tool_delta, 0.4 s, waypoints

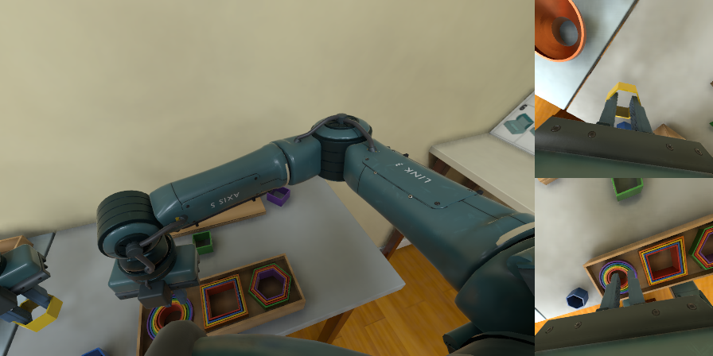R -162 427 168, -1 100 0, 98 1 19, 14. L -393 431 149, 0 100 0, 72 0 70, 22. Base. Camera 502, 0 66 75, 100 0 0

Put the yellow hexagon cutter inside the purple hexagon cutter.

R569565499500500523500 L450570493500500511504 B499500500
